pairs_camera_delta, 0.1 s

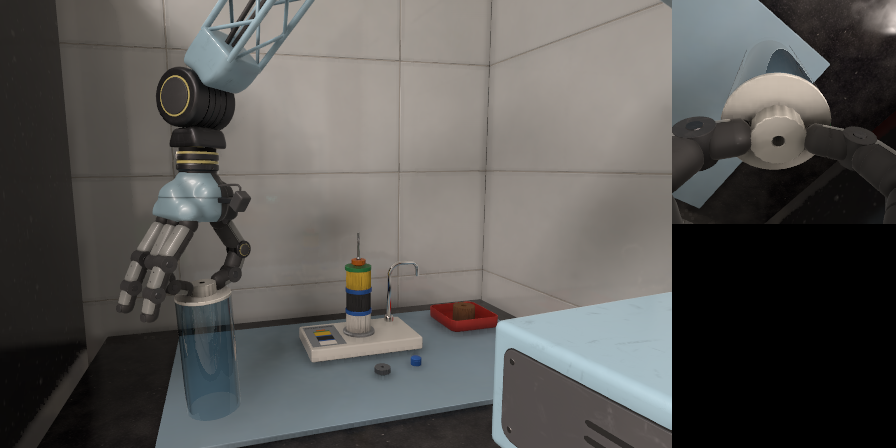R -204 99 660, -1 99 10, -63 7 -78, 33, tips 0 -33 158, 30 95 176, 0 23 160, -30 97 176. Camera 415, -1 -99 -13

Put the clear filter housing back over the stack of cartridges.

position x=+8 y=-38 z=+6 rotation rx=+0.0 ry=+0.0 rz=+0.0 grip=-15 thumb thumb_x=+0 thumb_y=+7 thumb_z=-4 index index_x=+0 index_y=-1 index_z=+0 middle middle_x=+0 middle_y=-12 middle_z=-5 ring ring_x=+0 ring_y=+0 ring_z=+0
